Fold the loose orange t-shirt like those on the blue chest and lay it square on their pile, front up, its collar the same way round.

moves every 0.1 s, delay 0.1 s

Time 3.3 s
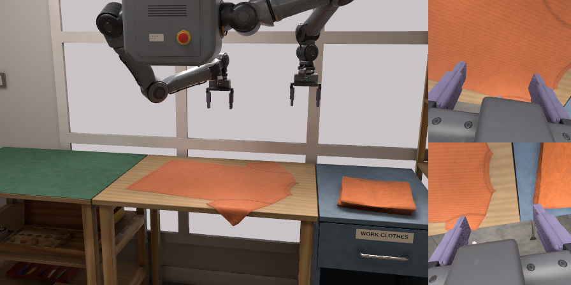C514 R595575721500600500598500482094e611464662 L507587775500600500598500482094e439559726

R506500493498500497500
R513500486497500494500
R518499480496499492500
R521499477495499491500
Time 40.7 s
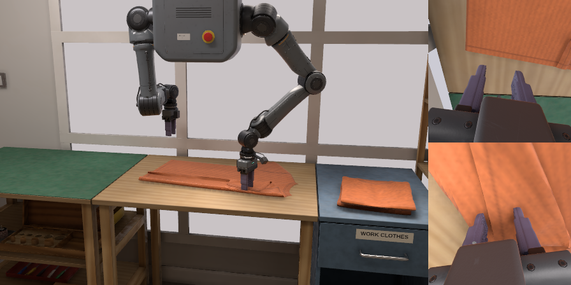C514 R537666719500600500552500585041e603551731 L445628812500600500468500405040e434574725

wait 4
R500501500
hold
hold
R500501500500500500494
hold
R500501499500500500494
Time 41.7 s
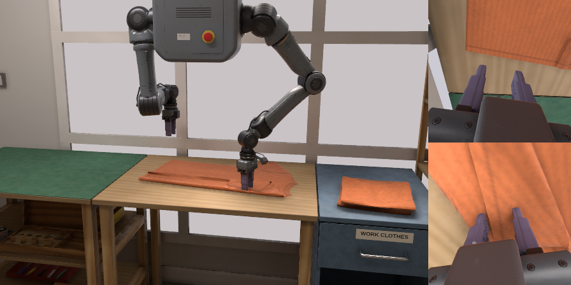C514 R537666719500600500552500585038e603551731 L445628812500600500468500405040e434574725

hold
R500500499500500500495
R500500500
R501501502499500500495
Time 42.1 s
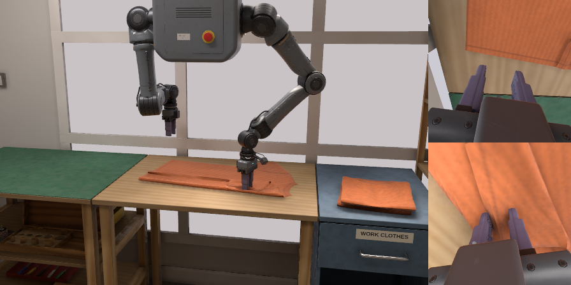C514 R537666719500600500552499585027e603551731 L445628812500600500468500405040e434574725

R502501503
R502500502500500500496e500499504
R501500503
R501501503500500500494
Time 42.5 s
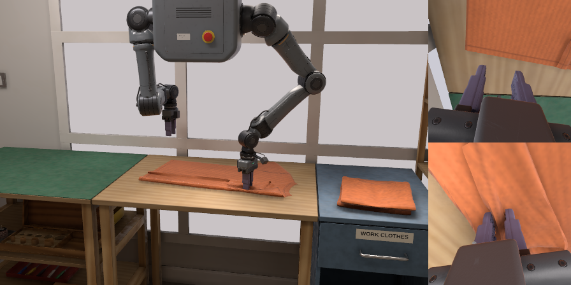C514 R538666719500600500552500585018e603551732 L445628812500600500468500405040e434574725

R502501502
R502501502500500500497
R502501503
R502500503500500500497
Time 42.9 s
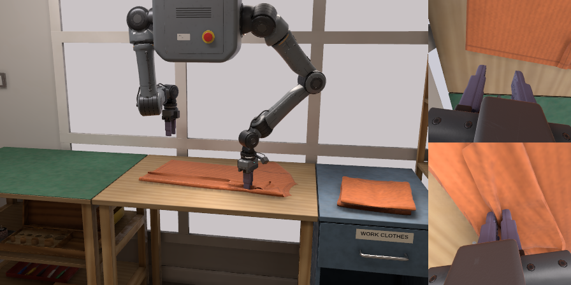C514 R538666720500600500552500585010e604550732 L445628812500600500468500405040e434574725

R502500503
R502501503
R502501503
R502501503
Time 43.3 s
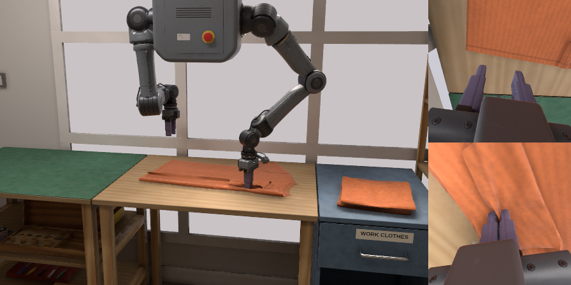C514 R538666721500600500552500585007e604550732 L445628812500600500468500405040e434574725

hold
hold
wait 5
R501498501
R501496501
